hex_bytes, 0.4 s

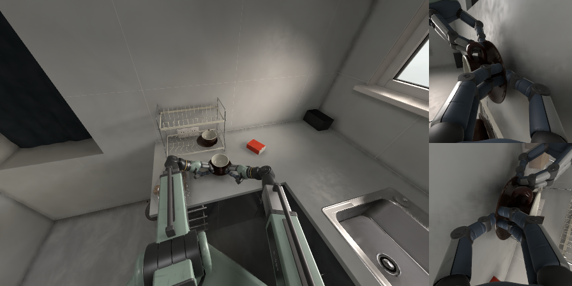R 83 695 531, -68 56 48, -48 -83 28, 0, tips 0 -13 144, 12 4 146, -12 1 145. L -21 696 538, 81 55 22, -52 84 -15, 0, tips 0 14 144, 12 -5 146, -12 0 144. Camera 745, 0 66 75, 100 0 0

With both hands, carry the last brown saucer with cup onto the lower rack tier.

7FF87C7E0800800800FFF80080080080080080080080D80D7EF7A37AA800800800FFF800800800800800800800800800
